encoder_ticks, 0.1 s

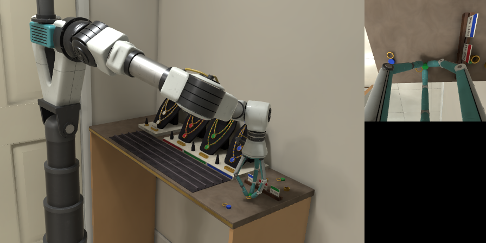R joints 31 77 -55 105 72 -71 65, 437 -518 29, 0 0 -100, 78 -62 0, 13, tips 0 -12 199, 11 7 199, -12 6 199. Torso joints 496. Base. Camera -651 -1277 722, 66 68 -32, 72 -69 4
2403,2927,1425,3237,2870,1237,2787,13,0,-12,199,11,7,199,-12,6,199,496,0,0,2048

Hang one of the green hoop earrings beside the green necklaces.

2384,2972,1425,3309,2834,1298,2740,0,0,-6,197,3,2,196,-4,1,196,496,0,0,2048
